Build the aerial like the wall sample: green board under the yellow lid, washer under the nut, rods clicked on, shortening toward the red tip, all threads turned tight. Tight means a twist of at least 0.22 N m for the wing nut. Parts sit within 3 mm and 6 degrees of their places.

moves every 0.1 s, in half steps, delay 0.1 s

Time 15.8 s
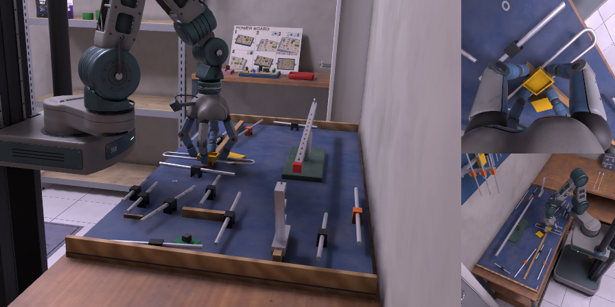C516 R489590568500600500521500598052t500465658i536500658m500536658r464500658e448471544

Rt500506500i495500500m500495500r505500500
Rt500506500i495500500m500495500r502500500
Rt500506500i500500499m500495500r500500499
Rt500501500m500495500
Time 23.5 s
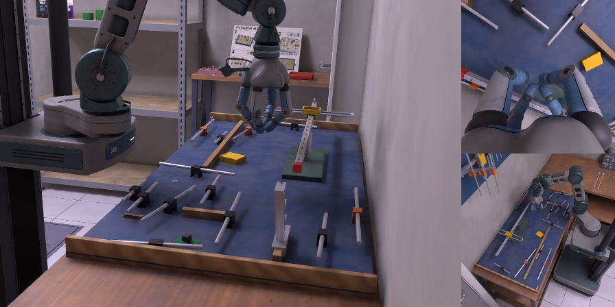C516 R518566535501600500543500590020t500479655i519500654m500518654r482500654e450472532

R441532386500510502500
R441532386500508500500
R442530384498508500500
R444528385498508500500
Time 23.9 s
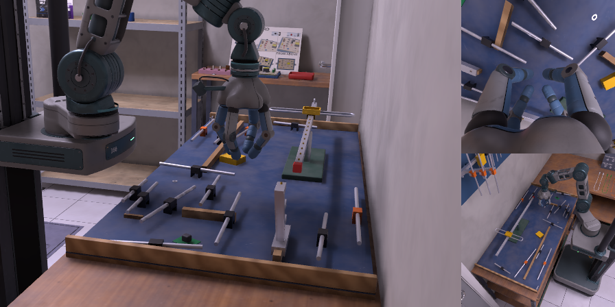C516 R505573510500600501548499588031t500475657i525500657m500525657r475500657e443472523

R446528385500508500500
R444530385500508500500
R444530383498508500500
R447530387498508500500
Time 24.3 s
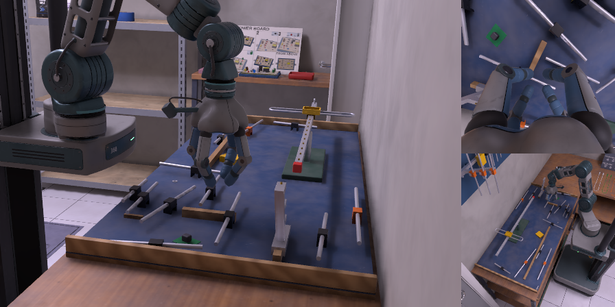C516 R495579488500600501553499585031t500475657i525500657m500525657r474500657e441474515

R453528399
R462526417498504500500
R475522444498504500500
R486516469
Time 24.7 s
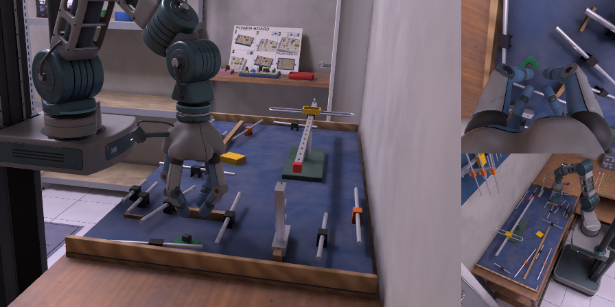C516 R484586465501600500556499583031t500475657i525500657m500525657r474500657e439478502

R495508487
hold
hold
hold
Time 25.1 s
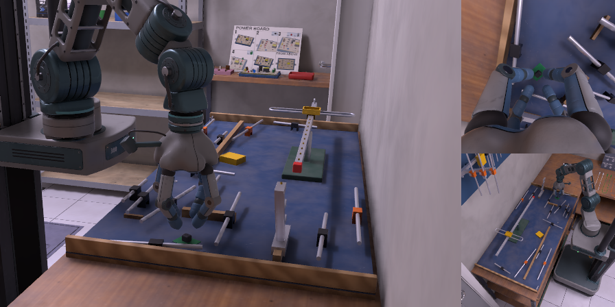C516 R483587462501600500557500582031t500475657i525500657m500525657r474500657e439479501

hold
R502510500500502502500t500505500i496500500m500495500r504500500
R502520500
R502530500i495500500m500495500r505500500
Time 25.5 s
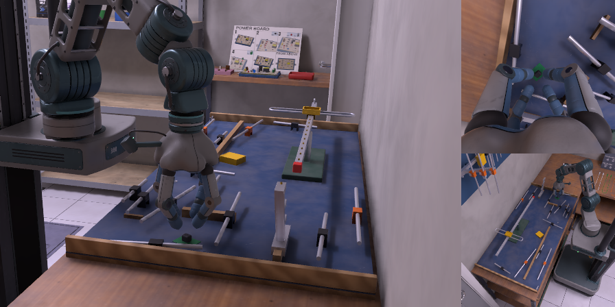C516 R483589463500600500558500582027t500477658i523500657m500523657r476500657e441480501

R500534500t500502499i498500499m500498499r502500499
R500530500t500505498i493500497m500493497r507500497
R500520500t500502499i497500499m500497499r503500499
Rt500504498i493500497m500493497r507500497
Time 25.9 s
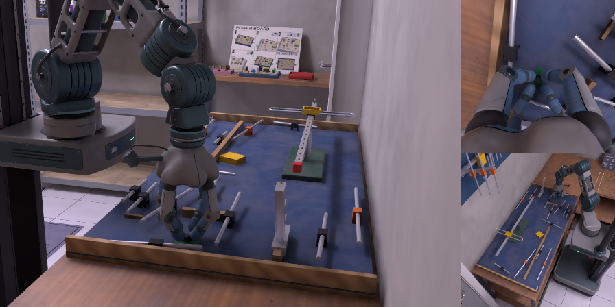C516 R483594463500600500558500582019t500481657i519500656m500519656r480500656e443481499

R500502500t500506497i490500495m500490495r510500495
R500500500t500507497i489500495m500489495r511500495
Rt500503499i493500497m500494497r507500497
Rt500504498i491500495m500492496r509500495
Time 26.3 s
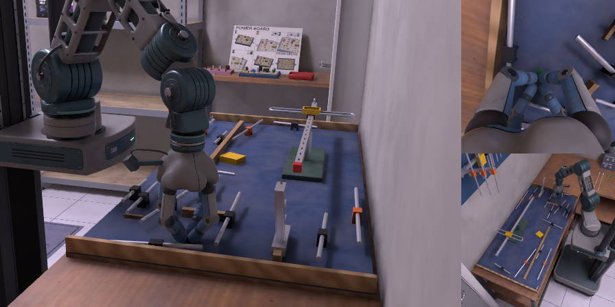C516 R483596463500600500558500582009t500486655i515500655m500513654r484500655e443482498

hold
hold
R500488502
R503476507r509500496
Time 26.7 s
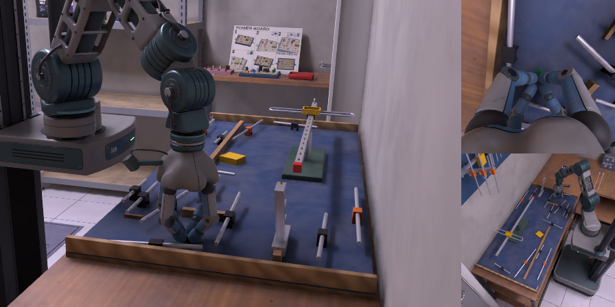C516 R483595463500600500558500582009t500486655i515500655m500513654r485500655e443481499

R515462527500498500500e487486522
R529456551500494500500
R540452577500492500500
R552454598502490500500
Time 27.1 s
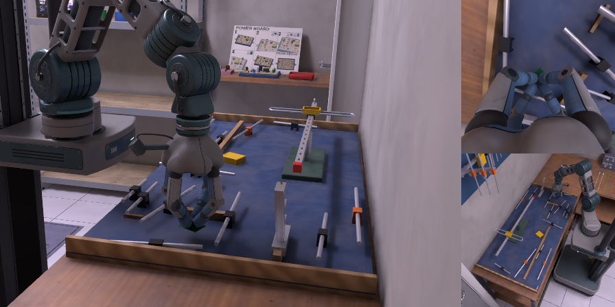C516 R487587470500600499556500583009t500486655i515500655m500513654r485500655e441477506

R558458608502490500500
R558464609502490502500
R558466609500492502500i491500496
R559468612500492500500
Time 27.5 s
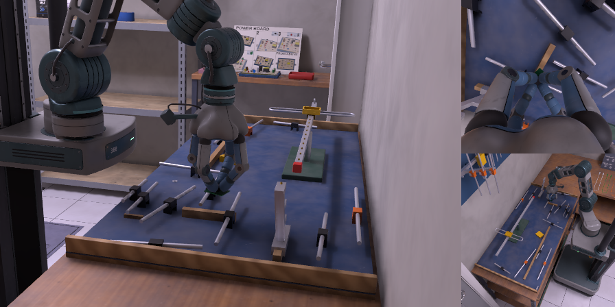C516 R497579490500600500550500587009t500486655i515500655m500513654r485500655e443474515

R559470612502492500500
R559472612502492500500
R559474612502494500500
R559474612500494500500r510500495
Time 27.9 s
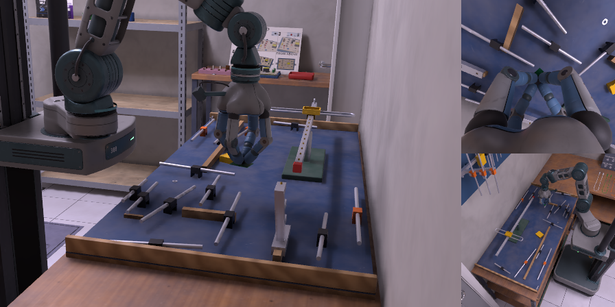C516 R510573514500600500545501589009t500486655i515500655m500513654r485500655e448473526

R559474612500494500500
R561476612502494500500
R559478614502494500500
R559480612500494500500
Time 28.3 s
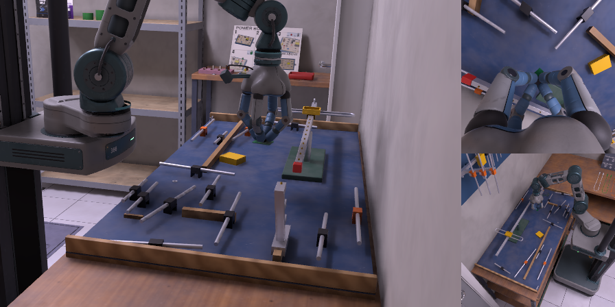C516 R523567538499600500541501591009t500486655i515500655m500513654r485500655e457473536

R559480612500494498500
R559482614500494498500
R559484614500492500500e558526557
R559486614500492500500i490500495
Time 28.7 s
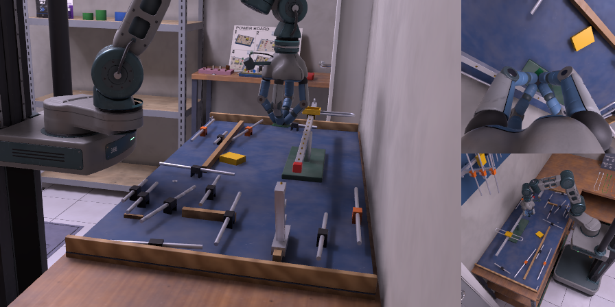C516 R535563562500600500537501593009t500486655i515500655m500513654r485500655e468476548

R559488614502490498500
R558490616502490498500
R558494616500488498500
R557498613500488498500
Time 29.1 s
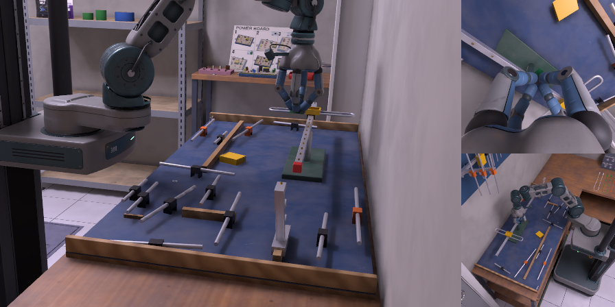C516 R550560590499600500530500595009t500486655i515500655m500513654r485500655e485486567

R551504604500488498500
R543508588500488498500
R531510559500492498500
R518512534500496498500
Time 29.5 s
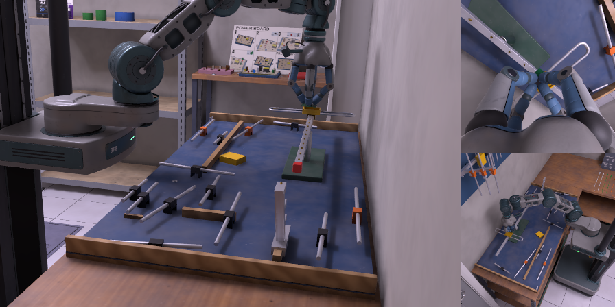C516 R559560609499600500522500598009t500486655i515500655m500513654r485500655e493494580

R507508514
hold
R500498500
hold
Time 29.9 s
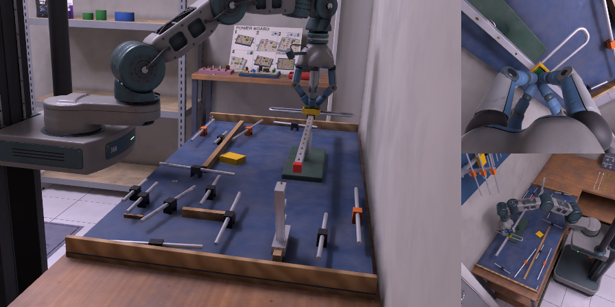C516 R561562613500600500521500598009t500486655i515500655m500513654r485500655e495498584

hold
hold
R500502500
R498506498
R498508498
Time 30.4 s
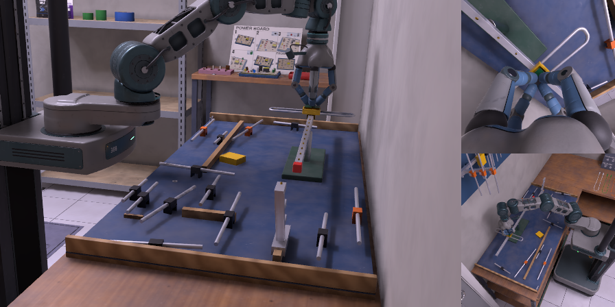C516 R561563613500600500520500598009t500486655i515500655m500513654r485500655e495498584

R498510498
R500512500
R500512500
R500508500
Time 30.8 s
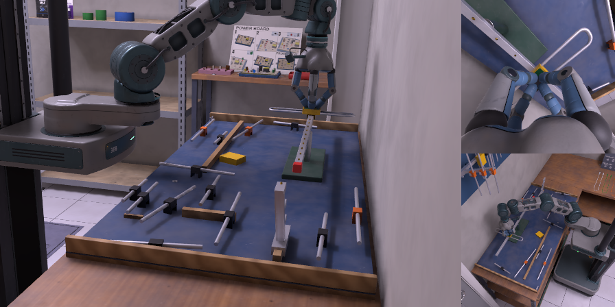C516 R561565613500600500521500598009t500486655i515500655m500513654r485500655e495498583

Rt500503499
R500504500
hold
R500500500
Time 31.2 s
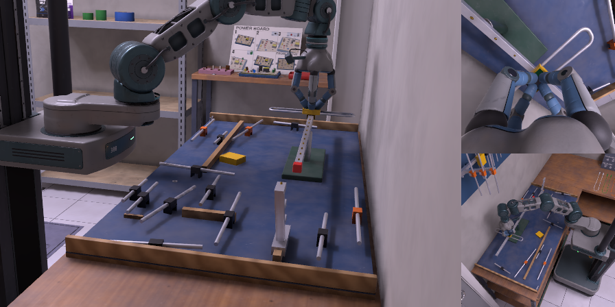C516 R561565613500600500521500598009t500486655i515500655m500513654r485500655e495498583

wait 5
Rt500502499i493500497m500495498r507500497
R500500498t500501499i498500499m500499499r502500499
Rt500498500i502500500m500502500r498500500
Ri502500500m500502500r498500500
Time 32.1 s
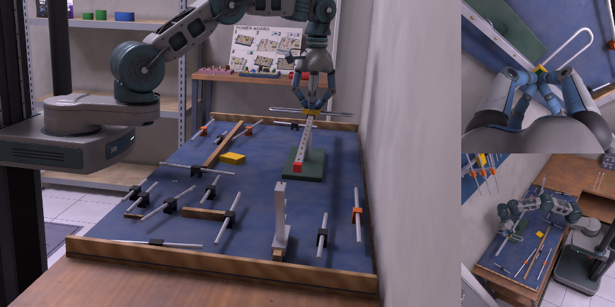C516 R561565613500600500520500598010t500485655i516500655m500514655r484500655e495498583

R500500500
hold
Rt500498501
Rm500501500r501500500
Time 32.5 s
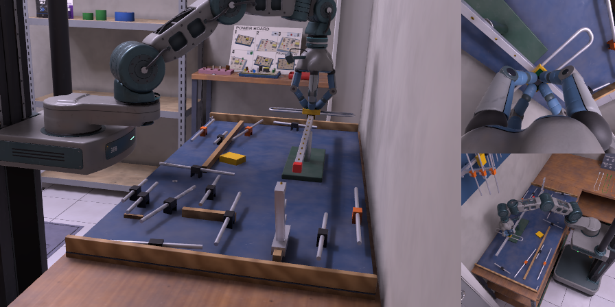C516 R561565613500600500521500598012t500484655i517500655m500515654r482500655e495498583

hold
Rt500498501
hold
R500496500t500497501
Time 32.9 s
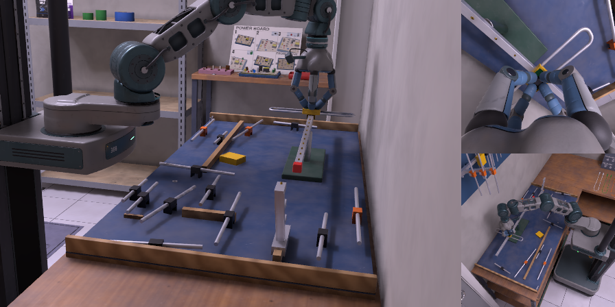C516 R561565613500600500521500598012t500484655i517500655m500515654r483500655e495498583

R500488500
R496480497502504500500t500488501i509500500m500510501r491500500
R487476491502508500500t500478502i522500502m500523503r477500502
R473478482500516502500t500471502i531500502m500531503r469500502
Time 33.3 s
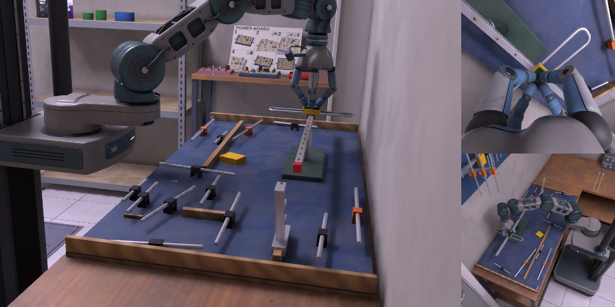C516 R561563613500600500521500598020t500479656i519500655m500518655r481500655e495497583

R452482474500528502500t500479501m500525502
R434488462500540500500t500489500r486500500
R422500450500548500500i506500500m500507500
R418520443500552502500
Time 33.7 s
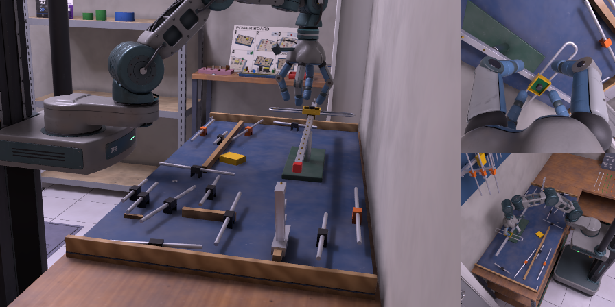C516 R552559608500600500540500592078t500451658i548500657m500548658r452500657e487488576

R424542444500554502500t500499500
R430558443500554502500r499500500
R432566442502552502500
R432566443502550502500
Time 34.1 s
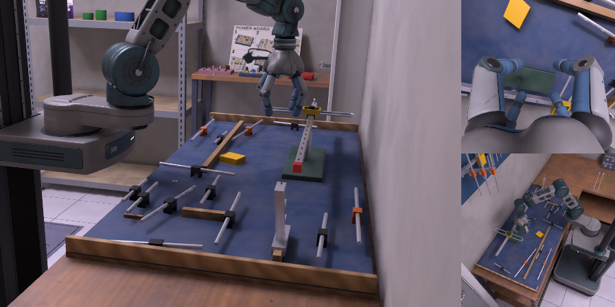C516 R536567596501600500573500569082t500450658i550500657m500550658r450500657e474479565

R430562443500552502500
R431556447500552502500
R438548453500546502500
R449538461500536502500
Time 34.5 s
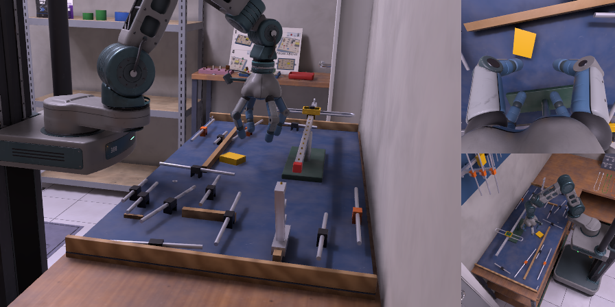C516 R519582583500600500595500532082t500449658i550500657m500550658r449500657e465475557

R464528474500524500500
R480518486500514500500
hold
hold
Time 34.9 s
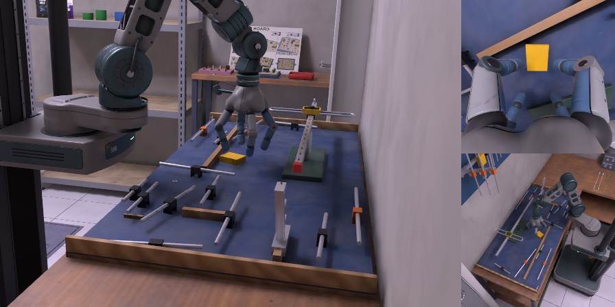C516 R513587578500600500599500517082t500449658i550500657m500550658r449500657e464474555

hold
R500510500
R502520498
R502530498
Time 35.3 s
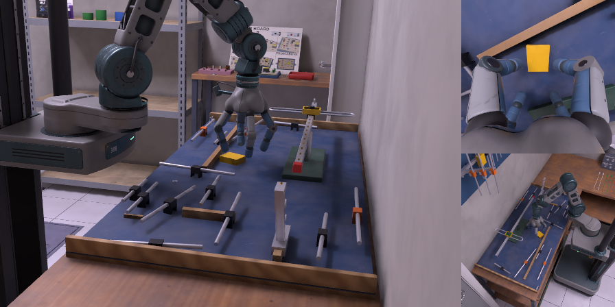C516 R513588578500600500599500517082t500449658i550500657m500550658r449500657e464474555

R500534500
R500528500
R500520500t500501500i499500500m500499500
R498510502t500504499i494500499m500494499r505500499
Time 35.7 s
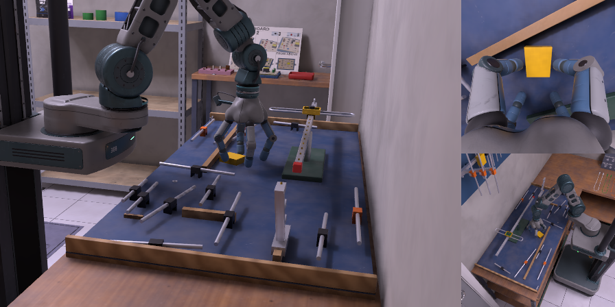C516 R513595578499600500599500517082t500449658i550500657m500550658r449500657e469477558

Rt500505500i495500500m500495500r504500500
R495498503t500504500r504500500
Rt500502500i497500500m500497500r503500500
R498500502t500506499i491500498m500491498r509500499
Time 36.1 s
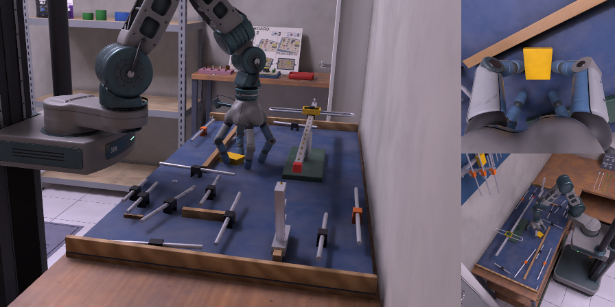C516 R512596578500600500599500517072t500454657i545500657m500546657r454500657e469477558

Rt500501500i499500500m500498500r501500500
Rt500504499i494500499m500494499r505500499
Rt500508498i488500497m500490498r509500498
Rt500510498i485500496m500487497r512500497
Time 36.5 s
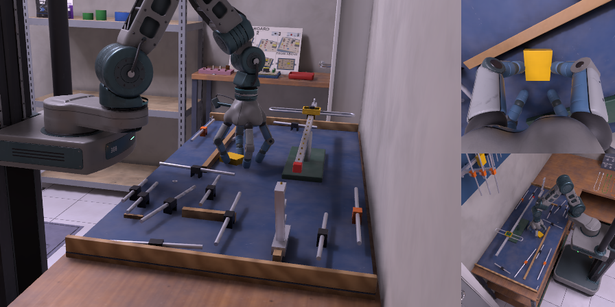C516 R512596578500600500599500517066t500456657i543500657m500541657r458500657e469477558

Rm500491497
Rt500510498i485500496m500494498r506500498
Rt500507499i489500498m500501501r499500501
Rt500505499i492500499m500505502r495500502
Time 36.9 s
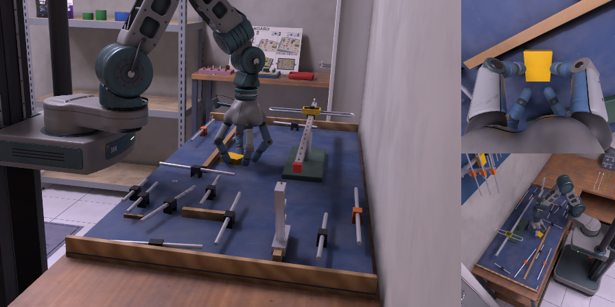C516 R512596578500600500599500517052t500458657i542500657m500529653r469500654e469477558

Rt500503499i494500499m500508502r493500502
Rt500503500i496500499m500507502r493500502
R504500499t500502500i497500500m500506502r494500502
R513498498t500502500m500505501r495500501
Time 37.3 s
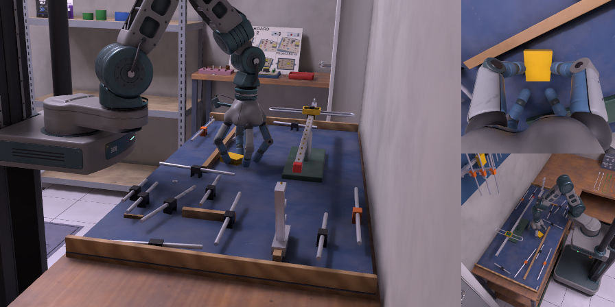C516 R512596578500600500599500517059t500457657i542500657m500535656r463500656e469477558

R519498498i498500500
R521500496t500502500
R515502497t500503500i495500499m500499500r501500500
R507502497t500505499i491500498m500495499r505500499
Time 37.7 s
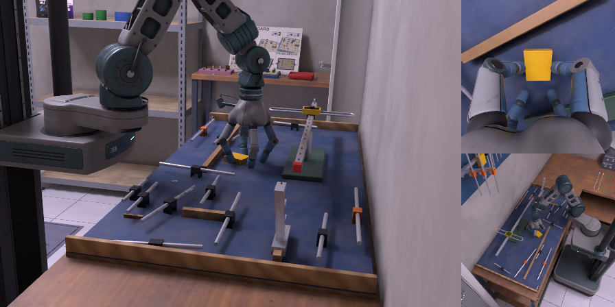C516 R516596578499600500599500517064t500457658i543500658m500540657r459500657e471478558

hold
Rt500504499i494500499m500498500r502500500
Rt500503499i495500499m500502500r498500500
Rt500501499i498500499m500501500r499500500
Rt500501500i499500500
R500500500t500498500i502500500m500501500r499500500
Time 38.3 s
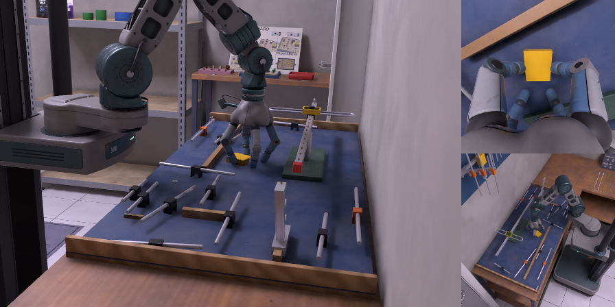C516 R516596578500600500599500517063t500455657i544500658m500538656r461500656e471478558

Rt500498500i502500500m500502500r498500500
R502500500t500498500i502500500
R502500498t500496500i504500500m500504500r496500500
R505500497t500494500i506500500m500510501r491500501
R505500497t500496500i505500500m500510501r491500501
Rm500508501
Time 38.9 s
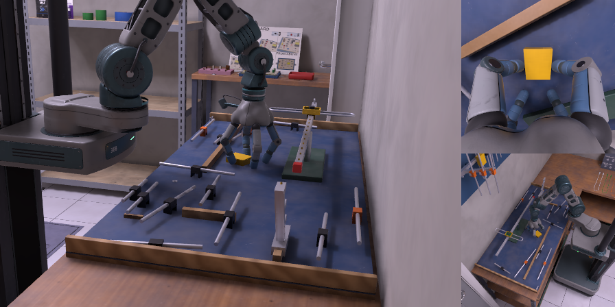C516 R517596577500600500599500517072t500451657i548500658m500542657r456500657e472478558

R500500498
Rr498500500
hold
Rm500501500
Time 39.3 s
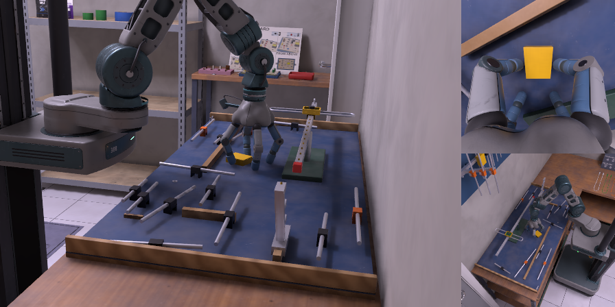C516 R517596577500600500599500517081t500450657i551500658m500550657r450500657e472478558

R500494500
R500484500
R500480502500496500500
R495480503500488500500
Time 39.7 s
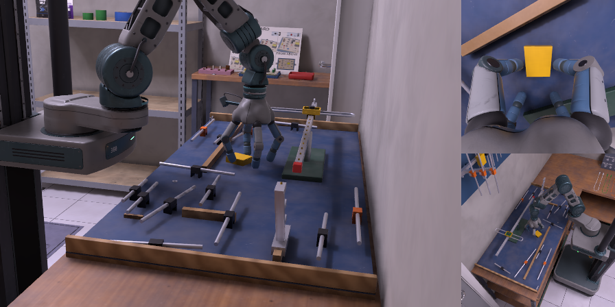C516 R517594577500600500599500517082t500450657i551500658m500550657r450500657e471477557

R490482508500476500500t500505500i495500500m500495500r505500500
R485482511500460500500
R481484515500444500500t500505500i495500500m500495500r505500500
R478486516500434500500t500502500i496500500
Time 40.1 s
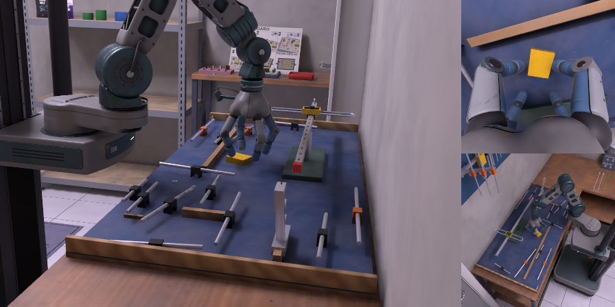C516 R514589579500600500590500544073t500454657i546500658m500546658r454500657e466475556

R478488516500434500500t500505499i491500498m500491498r508500498
R479488512500442500500t500502499i496500499m500496499r503500499
R484494509500456500500t500500501i501500500m500501500r500500501
R491500506500472500500t500498501
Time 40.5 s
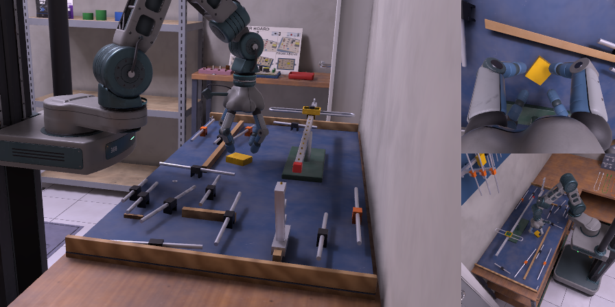C516 R510587582500600500563500578065t500457657i541500657m500541657r458500657e463474556

R495504503500486502500r498500501
hold
hold
hold
R500508500500500498500
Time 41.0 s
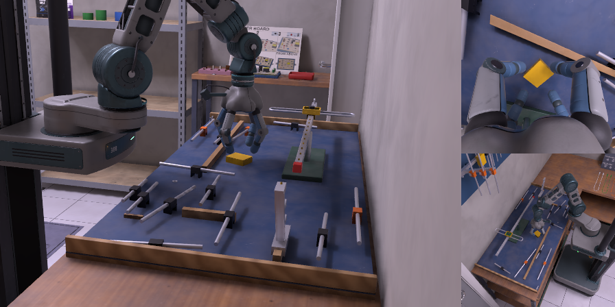C516 R509588582499600500558500581069t500456658i544500657m500544657r456500658e463474556

R498518502
R498528502
R500534500
R500528500
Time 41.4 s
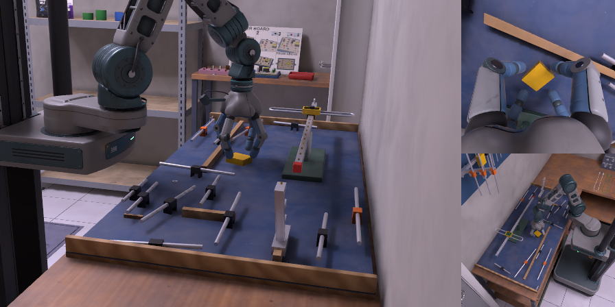C516 R509593583500600500558500582069t500456658i544500657m500544657r456500658e466476558

R500518500
R500508500
hold
hold
